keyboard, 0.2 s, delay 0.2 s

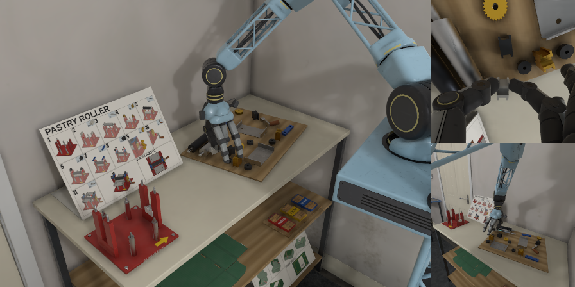R 1 790 1277, 4 100 -6, 57 -7 -82, 12, tips 0 -18 174, 30 97 175, 0 18 177, -30 97 175. Camera 1707, 0 52 85, 100 1 0

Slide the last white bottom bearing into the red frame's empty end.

> a12 r26 s20 e3 x12
